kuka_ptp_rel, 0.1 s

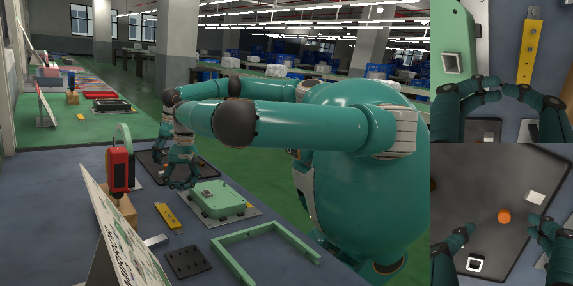R joints 91 61 -73 81 89 -82 -10, 571 -257 54, 1 -1 -100, 63 78 0, 83, tips 0 -51 146, 12 50 147, -12 50 147. L joints 105 38 -84 89 -89 79 103, 497 20 66, 1 0 -100, 87 49 1, 1, tips 0 10 129, 12 -9 131, -12 -6 129. Torso joints 438. Base. Camera 447 816 483, -5 -95 -31, -100 2 9

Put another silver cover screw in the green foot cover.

R: PTP_REL {A1 0.10, A2 0.08, A3 0.04, A4 0.11, A5 0.01, A6 -0.06, A7 0.07}
R: GRIP(84.0)
R: SET_thumb({thumb_x 0.0, thumb_y 2.0, thumb_z 0.0})
L: PTP_REL {A1 1.75, A2 -2.13, A3 -0.65, A4 1.72, A5 0.63, A6 -0.35, A7 4.09}
L: GRIP(0.5)
